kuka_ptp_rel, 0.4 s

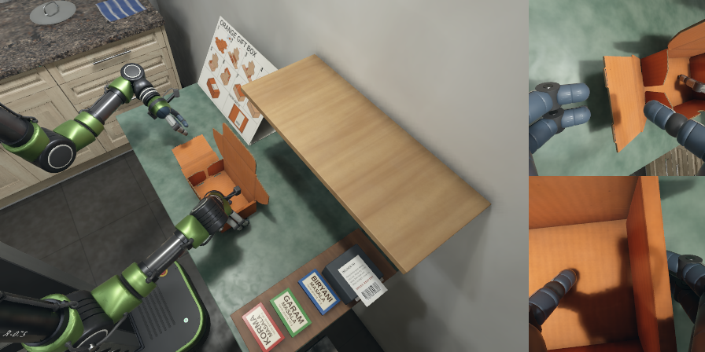R joints -14 -5 95 35 -62 85, 512 -76 22, 44 -5 -90, 0 -100 5, 80, tips 0 -49 145, 12 48 147, -12 48 147. L joints 29 5 89 74 -110 62, 509 245 117, 38 -52 -77, -20 -85 48, 46, tips 0 32 129, 12 -32 131, -12 -31 131. Torso joints 788. Base. Camera 349 -474 925, 30 44 -85, 83 -55 1

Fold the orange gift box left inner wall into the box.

R: GRIP(85.5)
L: PTP_REL {A1 2.88, A2 2.66, A3 -8.27, A4 -2.25, A5 -1.12, A6 -6.61}
L: GRIP(46.0)
